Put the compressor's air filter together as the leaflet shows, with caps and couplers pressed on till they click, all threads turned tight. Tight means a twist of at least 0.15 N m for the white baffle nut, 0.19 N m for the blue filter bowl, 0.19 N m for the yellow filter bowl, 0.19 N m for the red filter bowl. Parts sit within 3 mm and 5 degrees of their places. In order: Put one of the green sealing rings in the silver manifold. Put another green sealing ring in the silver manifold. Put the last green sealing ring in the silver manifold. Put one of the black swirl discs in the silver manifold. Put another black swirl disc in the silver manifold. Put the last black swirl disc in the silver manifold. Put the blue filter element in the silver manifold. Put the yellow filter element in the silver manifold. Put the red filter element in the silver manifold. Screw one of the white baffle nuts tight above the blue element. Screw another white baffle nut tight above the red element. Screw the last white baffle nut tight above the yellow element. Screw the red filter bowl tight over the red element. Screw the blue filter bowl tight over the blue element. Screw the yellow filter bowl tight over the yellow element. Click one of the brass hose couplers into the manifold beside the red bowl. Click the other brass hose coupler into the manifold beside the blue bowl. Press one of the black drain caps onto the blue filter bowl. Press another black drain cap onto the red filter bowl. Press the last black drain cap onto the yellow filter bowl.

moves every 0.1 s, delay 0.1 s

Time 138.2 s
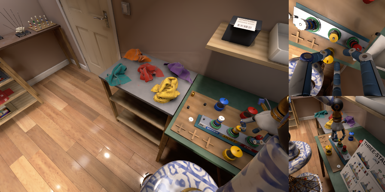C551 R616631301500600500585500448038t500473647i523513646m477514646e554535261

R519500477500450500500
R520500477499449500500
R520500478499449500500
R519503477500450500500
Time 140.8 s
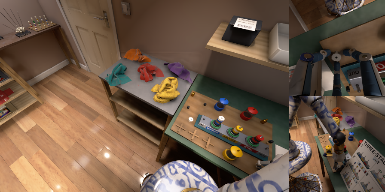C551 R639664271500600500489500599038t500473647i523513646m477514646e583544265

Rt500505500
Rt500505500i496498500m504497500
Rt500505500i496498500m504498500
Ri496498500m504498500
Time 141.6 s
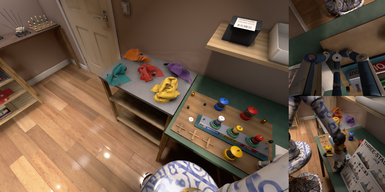C551 R639664271500600500489500599022t500482646i517510646m483510646e583544265

Rt500509496i488494494
hold
hold
R500495501500499500500i489494495
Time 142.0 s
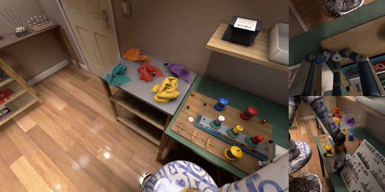C551 R639664271500600500489500599021t500482646i516509645m483509646e583544265

R500489502500495500500
R499476506500485500500
R498464512500475500500
R496456517500464500500
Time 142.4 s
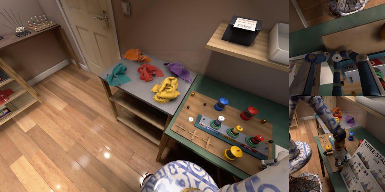C551 R639656273500600500473500596021t500482646i516509645m483509646e580542263

R496453520500456500500
R496453520500452501500
R496456521500452501500
R496467522500452501500
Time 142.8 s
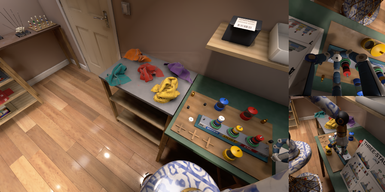C551 R637636282500600500420500559021t500482646i516509645m483509646e572536255

R496478522500451501500
R496490521500451500500
R496497520501453500500e501501506
R497500516501465501500
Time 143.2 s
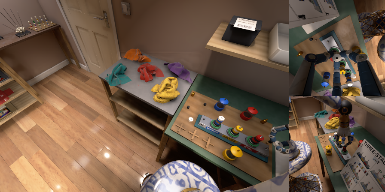C551 R635628291500600499401500489021t500482646i516509645m483509646e570536254

R498500511500477500500
R498501507500483500500e507501492
R497501507501484501500e516501481
R499500507501484501500e521502475
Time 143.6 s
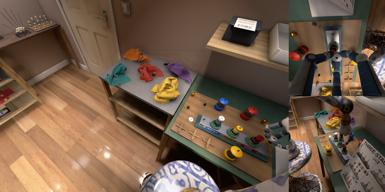C551 R634628296500600499411500455021t500482646i516509645m483509646e572536254

R499499508501482500500e524505472
R497498510502479500500e529509469
R497498510502478500500e533513468
R498498510501479500500e534517472
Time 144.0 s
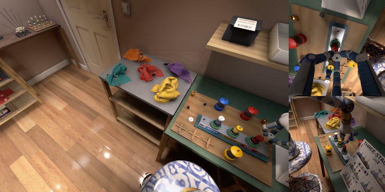C551 R634628299500600499428500431021t500482646i516509645m483509646e582538243

R498498508501484500500e527516480
R499498505501491500500e517511488
R499499503501496500500
hold
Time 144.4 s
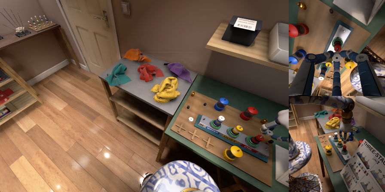C551 R633627302501600500443500418021t500482646i516509645m483509646e594544234

hold
R499500500500500501500
hold
R500500500
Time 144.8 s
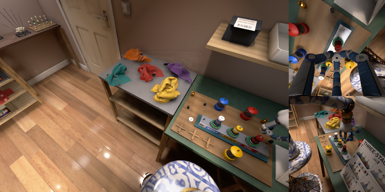C551 R633627302500600500444500417021t500482646i516509645m483509646e594545233

hold
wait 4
R500507498e506504496
R501515497e512508492
R501516497i489495495m512492493e512509493
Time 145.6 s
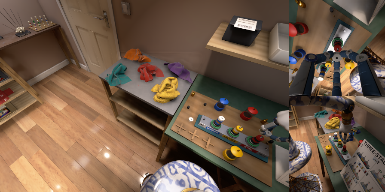C551 R633630301500600500444500417021t500482646i516509645m483509646e596546233

R500513499e510508495
R499509500e508507496
R500507500e507506497
R500506500e505504498
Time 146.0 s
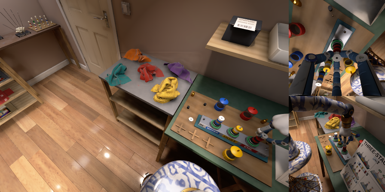C551 R633635301500600500444500417021t500482646i516509645m483509646e600549230

R500505500
R500504500
R500502500
R500501500
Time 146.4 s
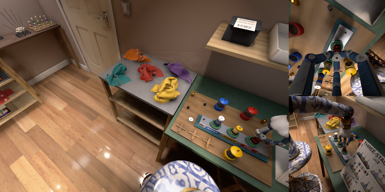C551 R633637301500600500444500417021t500482646i516509645m483509646e602551230

hold
hold
R499500500500524500500
R499500500499548500500
R499500500499556501500
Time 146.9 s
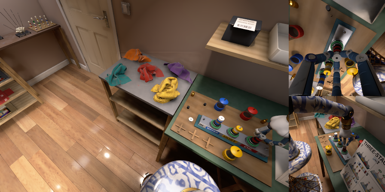C551 R633638301500600500433500426021t500482646i516509645m483509646e600550231

R499500500500557501500
R499500500499557501500
R499500501499557501500
R499500501499557501500e490494511
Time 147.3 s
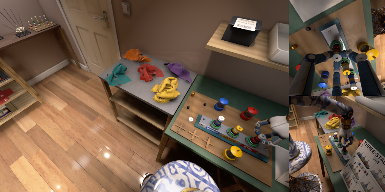C551 R633637301500600500400500503021t500482646i516508645m484509645e593544237

R499500501499557501500
R499501501499557501500
R499500501500556500500
R499500501500557500500
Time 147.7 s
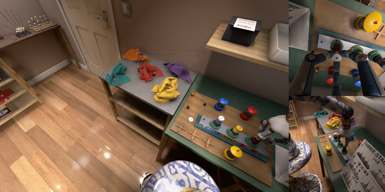C551 R633637301500600500438500578020t500482646i516508645m484509645e589542242

R499501501499557501500
R499501501499557501500e496499507
R499501501500557501500
R499501501500557501500t500510496i490497496m512493494
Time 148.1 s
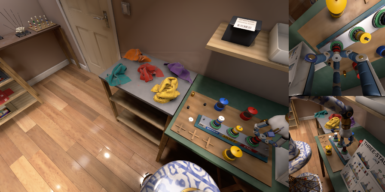C551 R633637301500600500519500598020t500482646i516508645m483508645e585540246

R499501501499556501500
R499500501499556501500
R499500501500557500500
R500501501500557500500i491494496
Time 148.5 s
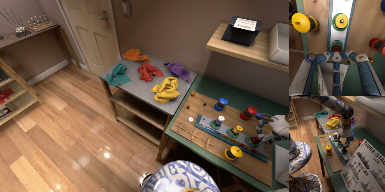C551 R632637301500600500587500549020t500483646i515510646m483509646e582539250

R500501501499557501500
R500501501499557501500e498500505
R500501501499557500500
R499501500500557500500
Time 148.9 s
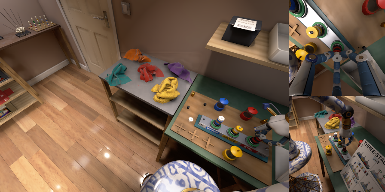C551 R633637302500600500594500465020t500483646i515510646m483510646e580539253

R499501500500557500500i489494495m513491493
R499501500499557500500
R499501500499557501500
R499501500500557501500e498501504
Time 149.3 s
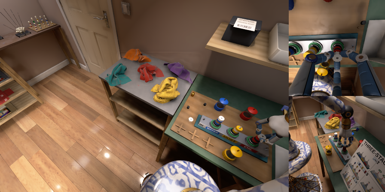C551 R633637302500600500534500406020t500483646i516509646m484510645e577539255

R499501500499556500500
R499501500499554500500
R499501500499552500500i487496494m511491494
R499502499499541501500e487501519
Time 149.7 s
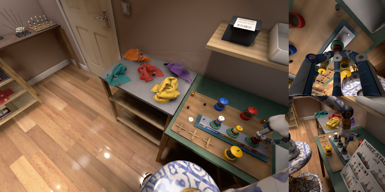C551 R633637302500600500452500412020t500483646i517509646m484510645e576538257

R499502499499528500500e479504532
R499501500499521500500
R499501500499520500500
R499501500499520499500e473516544
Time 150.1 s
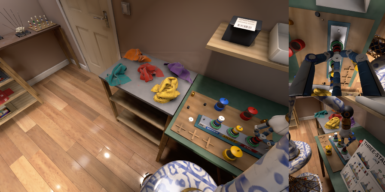C551 R633637301500600500416500446020t500482646i516509646m484509645e568540268

R499501500499517499500e476518541
R499500500500509500500
R500500500500503500500e495505509
Re498503505
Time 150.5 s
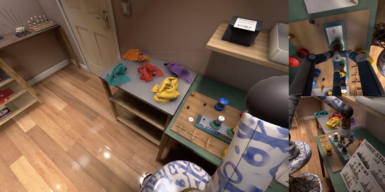C551 R633637301500600501405500468021t500483646i516509646m484509646e560545282

hold
Rt500507497i492497497m508494496
Rt500502499i498499499m503498499
Rt500499500i501500500m499500500
Rt500499500i501501500m499501500
Rt500498500i501501500m498501500
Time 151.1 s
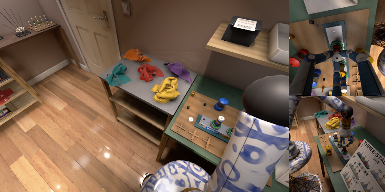C551 R633637301500600500405500469024t500481646i517510646m482510646e559546283

Rt500498500i502502500m498501500
Rt500496500i503502500m497502500
Rm498501500
Rt500497500i502501500
Rt500498500i502501500m499501500
R500500500500494500500t500498500
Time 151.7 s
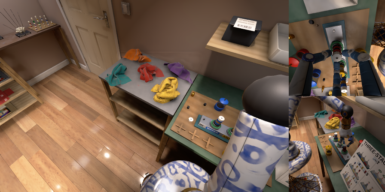C551 R633637301500600500405500468031t500477646i520512646m479511646e559546283

R499500500500473500500e500500500
R499500501499453500500
R499500501499445500500
R500500500500443501500
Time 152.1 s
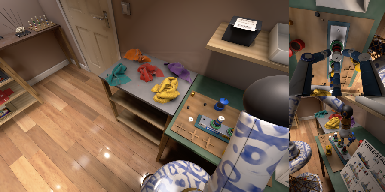C551 R632637302500600500424500435034t500475646i522513646m479512646e560546282

R500500500500443501500
R500500500500444500500
R500499500501443500500
R501499500501443500500
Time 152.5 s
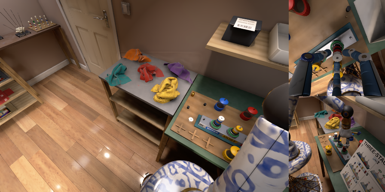C551 R632638302500600499500499400034t500475646i522513646m479512646e564542275

R500500500500443500500
R500500500500444500500
R500500500500444501500
R500500500500443501500
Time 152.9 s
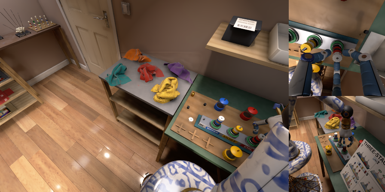C551 R633637302501600500576500435034t500475646i522513646m479512646e567540270

R500500500500443500500
R500500499500443500500
R500500500500444500500
R500500500500444500500
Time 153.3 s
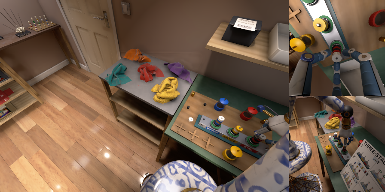C551 R633637302500600500599500517034t500475646i522513646m479512646e570539266

R500500500500443501500
R500500500500443501500
R501500500500443500500
R500500500501443500500
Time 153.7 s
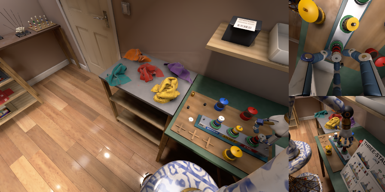C551 R633638302500600500551500586034t500475646i522513646m479512646e572539263

R500500500501443500500
R500500500500443500500
R500500499500443500500
R500500500500443500500
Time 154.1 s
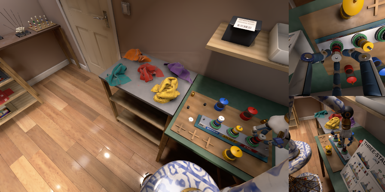C551 R633638302500600500468500595034t500475646i522513646m479512646e574539260

R501500500500443500500
R500500500501444500500
R500500499501444500500e501500496
R500500499501443500500
